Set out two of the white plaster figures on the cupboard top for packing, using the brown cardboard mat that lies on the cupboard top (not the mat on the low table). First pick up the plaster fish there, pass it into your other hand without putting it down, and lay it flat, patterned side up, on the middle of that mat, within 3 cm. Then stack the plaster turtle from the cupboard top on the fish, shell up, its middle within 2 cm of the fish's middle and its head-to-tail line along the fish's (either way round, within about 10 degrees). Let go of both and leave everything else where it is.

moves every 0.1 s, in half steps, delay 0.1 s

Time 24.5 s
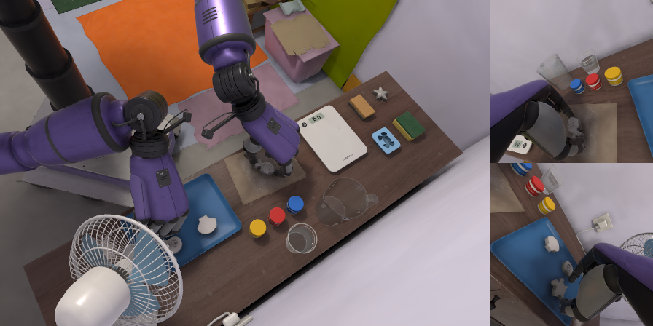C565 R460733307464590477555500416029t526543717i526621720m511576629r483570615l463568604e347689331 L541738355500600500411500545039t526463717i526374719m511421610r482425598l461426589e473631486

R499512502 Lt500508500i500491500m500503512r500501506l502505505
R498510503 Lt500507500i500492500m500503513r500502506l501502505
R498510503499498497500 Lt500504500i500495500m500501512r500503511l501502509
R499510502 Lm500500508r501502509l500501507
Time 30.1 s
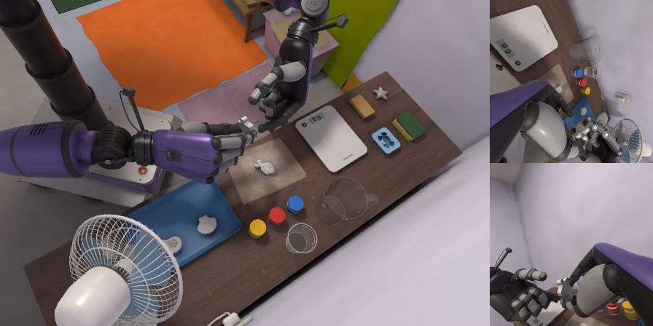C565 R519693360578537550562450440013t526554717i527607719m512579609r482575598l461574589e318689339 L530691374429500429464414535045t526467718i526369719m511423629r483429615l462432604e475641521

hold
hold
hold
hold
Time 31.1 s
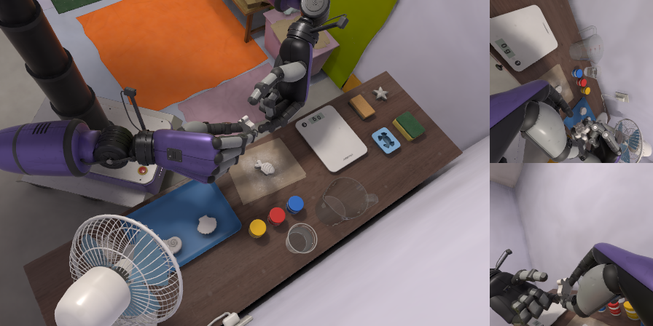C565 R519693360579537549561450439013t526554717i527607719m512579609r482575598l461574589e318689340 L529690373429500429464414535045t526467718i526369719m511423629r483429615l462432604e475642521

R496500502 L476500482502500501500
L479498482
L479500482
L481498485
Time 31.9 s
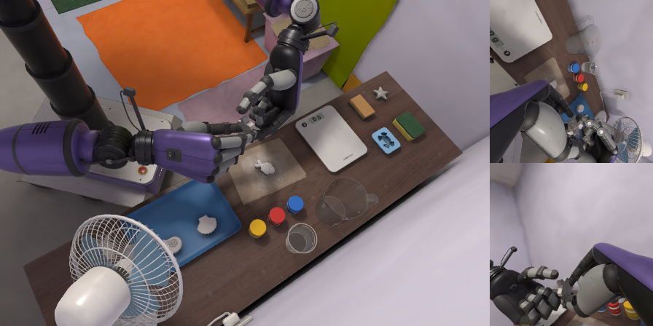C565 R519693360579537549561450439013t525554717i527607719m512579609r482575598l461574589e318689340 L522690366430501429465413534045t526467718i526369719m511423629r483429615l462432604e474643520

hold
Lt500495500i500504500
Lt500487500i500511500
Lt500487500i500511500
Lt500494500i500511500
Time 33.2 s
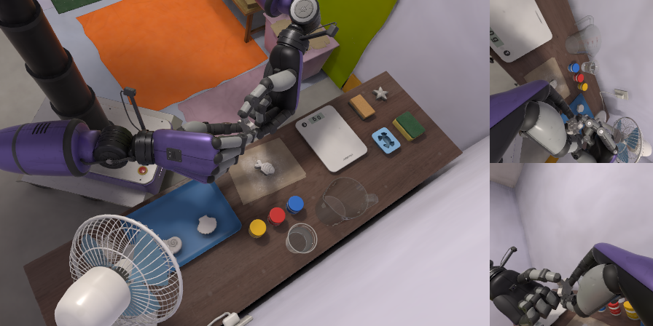C565 R519693360579537549561450439013t525554717i527607719m512579609r482575598l461574589e318689340 L523690366430500429465413534026t526454717i526379719m511424619r483429607l463430596e474643520

R498500503 Lm500500495r499499495l500499496
Rt501510498i501491498 Lm500500495r499499495l500499496
Rt500503499i500497499 L498498503m500499495r499499495l500499496
R498498503t500499500i500501500 L498496503
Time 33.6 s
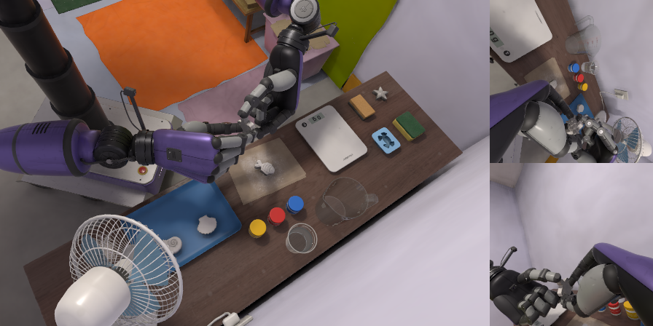C565 R519693360579537549561450439013t525554718i527608719m512579609r482575598l461574589e318689340 L523690366430500429465413534026t526454717i526379719m512424613r483428600l462428591e474643520

Rt500498500i500502500 L498496503m500498497r500498498l500499498
R498498503t500497500i500503500 L498496503
R498498503t500496500i500504500 L498496503r499497499
R498498503t500488500i499513500m500498509r501496505l501497506
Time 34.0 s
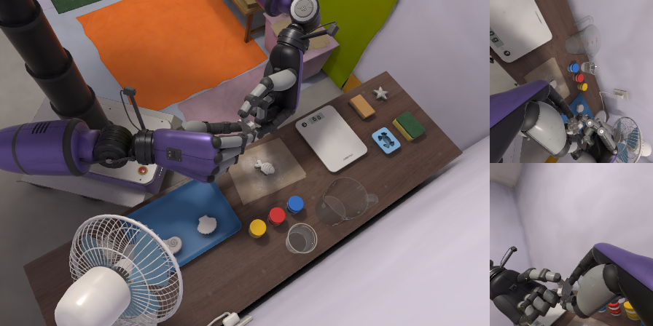C565 R519693360579537549561450439018t525550718i527611719m512579609r482575598l461574589e318689339 L523690366430501429465413534027t526454717i526379719m511422610r483426598l462427589e474643520

R498498503t501481500i499520500m500498507r500496511l501498505 L498496503
R496496502t501481500i499520500m499498513r500499508l500498507 L500498504
R483494496i500512500m499500511r500499505 L505502508501500498500
R469494490m499500510r501500504l502496506 L510506511503502492500
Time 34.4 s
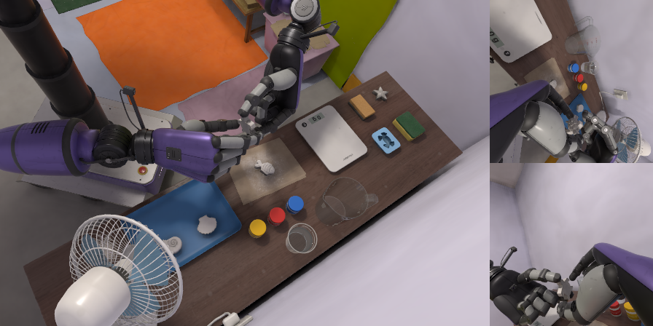C565 R518692360579537549561450439049t526530718i526634719m511576624r483572608l461571596e317689339 L523690367430501429464413534027t526454717i526379719m511422610r482425598l461427589e474643520

R451494483t500499500m500500506r500500504l502497506 L515508510505506484500
R435498483r500500504l502498505 L516512505508508479500
R420504485r499500504l501500503 L514512497512510474500
R410508485l501501502 L511512490515512469500
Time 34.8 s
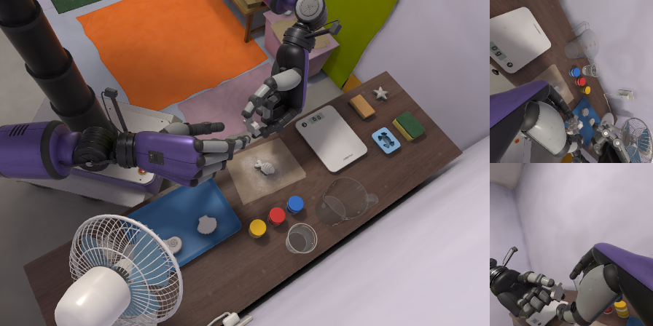C565 R504691355579537549561450439051t526529718i526635719m511576629r483571613l463567603e303685336 L527694367426515434455417533027t526454717i526379719m511422610r482425598l461427589e477638517

R405512489r500499502 L508512488517512466500
R403516493l500501501 L508512488517510466500
R403518495 L509514489515510465500
R406518495 L508514488515510465500
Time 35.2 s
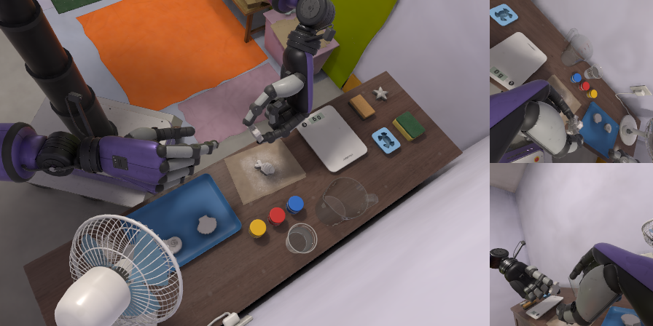C565 R483694352579537548561450439051t526529718i526635719m511576629r483570615l463568604e283677338 L530699365427540445438427529027t526454717i526379719m511422610r482425598l461427589e481631512

R413518495 L507512485515510465500
R424516497 L505512484514510466500e510462447
R442512498 L504514486514512466500e507462448
R461508501 L506516490514512466500
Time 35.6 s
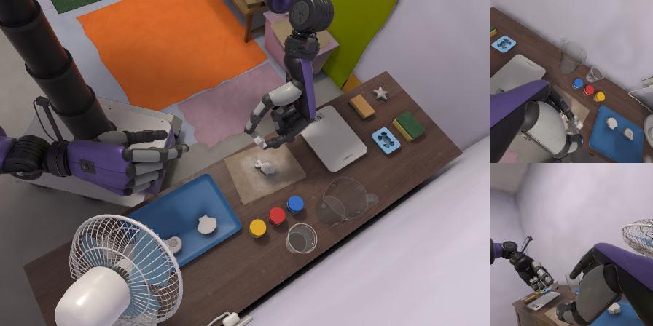C565 R467697350579537548561449439051t526529718i526635719m511576629r483570615l463569604e268669341 L532704362434562458425441529027t526454717i526379719m511422610r482425598l461427589e484624508

R479506503 L505514489513510465500
L502516485513510465500
L502516485514512466500
L502518485514512466500
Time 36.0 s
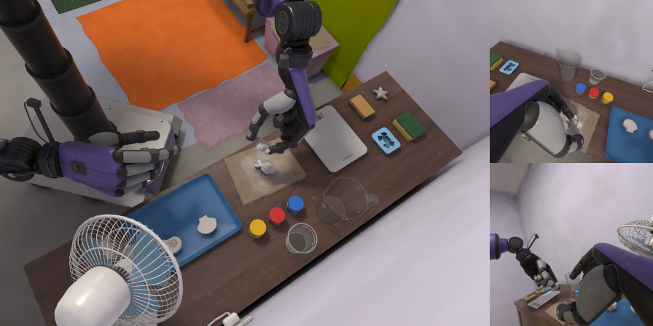C565 R464697350579536549561450439051t526529718i526635719m511576629r483570615l463569604e267668341 L535709360451583472414460532027t526454717i526379719m511422610r482425598l461427589e485620504

L501518487514512466500
L499518487514512466500
L499518487513512468500
L500520486513512468500
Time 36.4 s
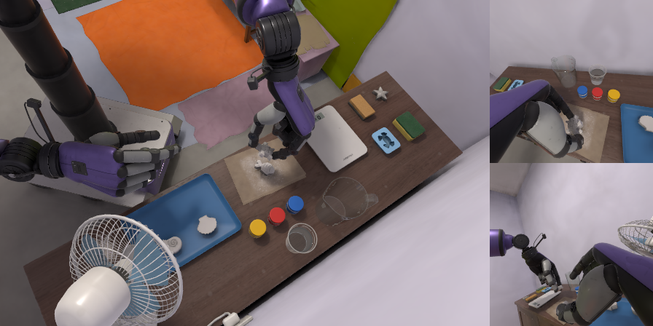C565 R464697351579536549561450439051t526529718i526635719m511576629r483570615l463569604e267668340 L537714358468594484410476536027t526454717i526379719m511422610r482425598l461427589e485617499

L500520486513514465500t500487497r500499499e486490444
L497522486513514465500
L498530489512510470500
L496538491511510476500
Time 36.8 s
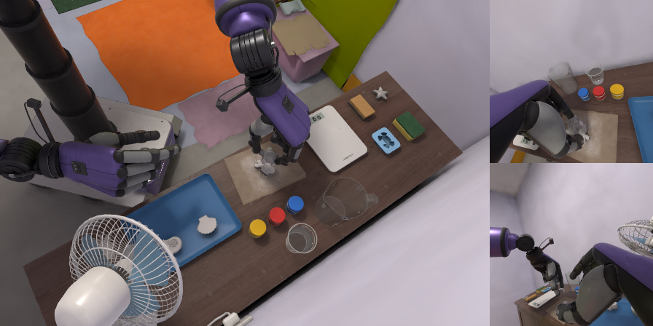C565 R464697351579537549561450439051t526529718i526635719m511576629r483570615l463569604e267668340 L540720355491600496410494543027t526454717i526379719m511422610r482425598l461427589e484615492

L497548493506508483500e461542449
L497554498503504488500e455552455
L493554503e460544458
L493544503498500496500e469530464
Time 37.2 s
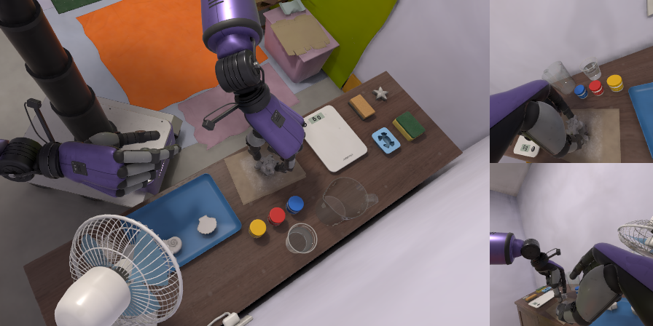C565 R464697351579537549561450439051t526529718i526635719m511576629r483570615l463569604e267668340 L541730354500600501412499547027t526454717i526379719m511422610r482425598l461427589e478622487

L495530504
L495516504
L495506504
hold
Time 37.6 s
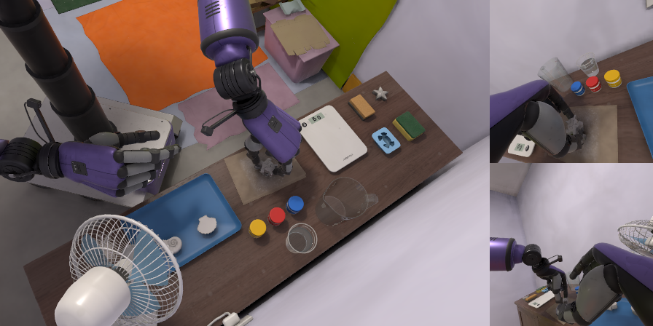C565 R464697351579537549561450439051t526529718i526635719m511576629r483570615l463569604e267668340 L541735354501600500412500547027t526454717i526379719m511422610r482425598l461427589e477625486

hold
hold
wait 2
L495502504
hold
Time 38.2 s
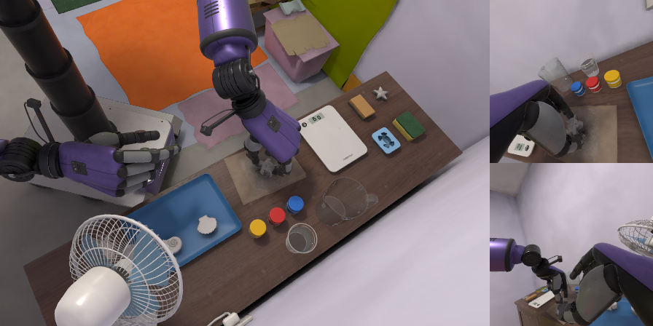C565 R464697350579537549561450439051t526529718i526635719m511576629r483570615l463569604e267668340 L540735354501600500412501547027t526454717i526380719m511422610r482425598l461427589e477625487

L498502503
L498502503
Lt501490498i502510498
Lt500497500i500503500
L498500503t500501500i500499500l500500501
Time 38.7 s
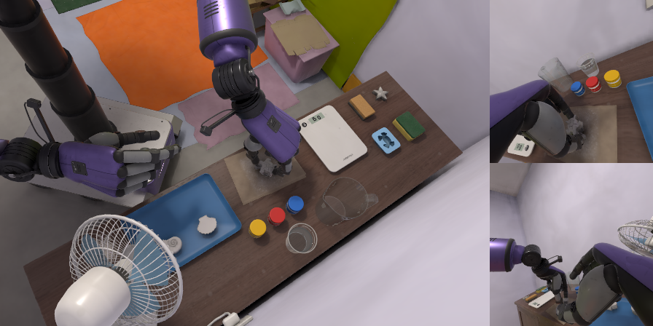C565 R464697351579537549561450439051t526529718i526635719m511576629r483570615l463569604e267668340 L540735354501600500412501547028t525455717i526380719m511422610r482425598l461427589e477625486

L498498503t500502500i500498500l500500501
Lt500503500i500497500l501500500
L498496503t500504500i500496500l501500500
L496494502t501513500i500488500m500502509r500504505l501503506
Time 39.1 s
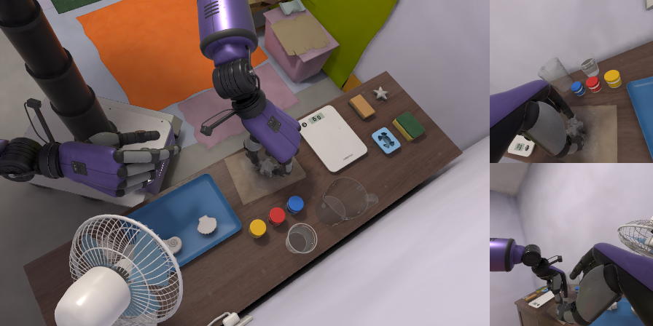C565 R464697351579537549561450439051t526529718i526635719m511576629r483570615l463569604e267668340 L541735354501600500412501547033t525458718i526376719m511422610r482425598l461427589e477625487

L496486502t501516500i500486500m500501510r501505507l501501506
L495476504i500490500m499501510r500503512l502503510
L495458508m499500510r500501508
L491442511500500500500m500501509r500502506l500500504
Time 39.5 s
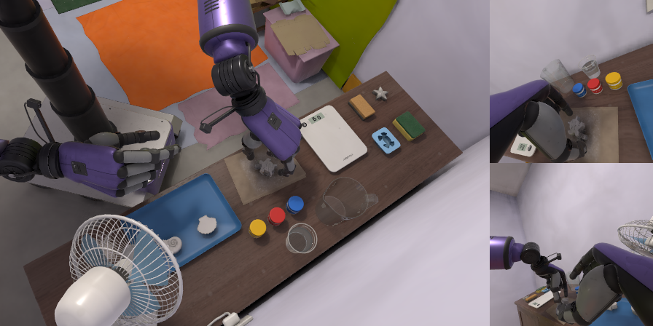C565 R464697350579536549561450439051t526529718i526635719m511576629r483570615l463569604e267668340 L540729355501600499411502546054t526474718i526363719m511424623r483429610l462431600e479623489

L487426517m500500507r500500504l500500503e518468502
L481420523r500500504e522462510
L480418528e522462510
L479428529r500500502l501501502e517468504
